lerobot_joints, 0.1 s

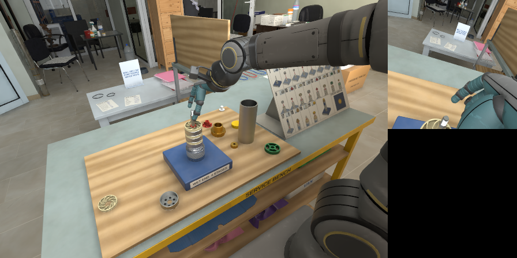R joints -26 -17 -20 121 -3 31 34, 460 66 996, 14 40 -91, 95 -32 0, 43, tips 13 2 105, 12 77 105, 6 37 57. Torso joints 429. Base. Camera 7 295 1273, 74 -37 -56, -49 -87 -7
{"j1.pos": -26.0, "j2.pos": -16.7, "j3.pos": -19.7, "j4.pos": 121.0, "j5.pos": -2.9, "j6.pos": 31.2, "j7.pos": 33.9, "grip.pos": 53, "thumb_x.pos": 12.9, "thumb_y.pos": 1.9, "thumb_z.pos": 104.7, "index_x.pos": 12.5, "index_y.pos": 77.1, "index_z.pos": 105.5, "middle_x.pos": 5.5, "middle_y.pos": 37.1, "middle_z.pos": 57.1, "t1.pos": 429.0, "forward.pos": 0.0, "left.pos": 0.0, "turn_left.pos": 0.0}

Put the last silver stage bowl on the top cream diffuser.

{"j1.pos": -25.6, "j2.pos": -17.6, "j3.pos": -18.6, "j4.pos": 113.5, "j5.pos": -3.1, "j6.pos": 39.7, "j7.pos": 34.4, "grip.pos": 55, "thumb_x.pos": 13.0, "thumb_y.pos": 0.9, "thumb_z.pos": 104.6, "index_x.pos": 12.5, "index_y.pos": 77.8, "index_z.pos": 105.4, "middle_x.pos": 5.5, "middle_y.pos": 36.8, "middle_z.pos": 61.5, "t1.pos": 429.0, "forward.pos": 0.0, "left.pos": 0.1, "turn_left.pos": 0.0}
